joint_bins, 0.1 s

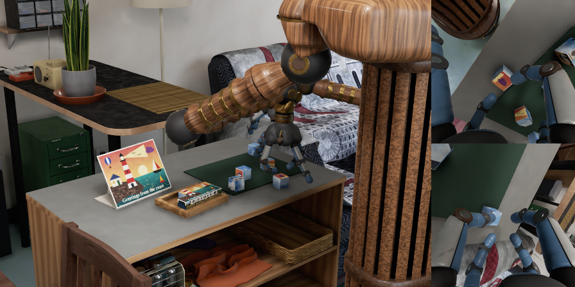R joints 46 50 -86 104 39 -64 56, 780 -57 100, 53 37 -76, 85 -15 51, 50, tips 0 -35 179, 35 0 179, 0 35 179, -35 0 178. L joints 37 58 -99 122 58 -99 0, 484 31 60, 0 0 -100, -10 100 0, 46, tips 0 33 163, 144 0 160, 0 -33 163, -146 0 157. Torso joints 424. Base. Camera -1192 1175 857, 84 -44 -33, -47 -88 0

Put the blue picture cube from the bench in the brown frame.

127 128 128 128 128 128 128 65 128 128 128 128 128 128 128 128 128 128 128 128 129 128 128 128 128 128 128 61 128 128 128 128 128 128 128 128 128 128 128 128 128 128 128 128
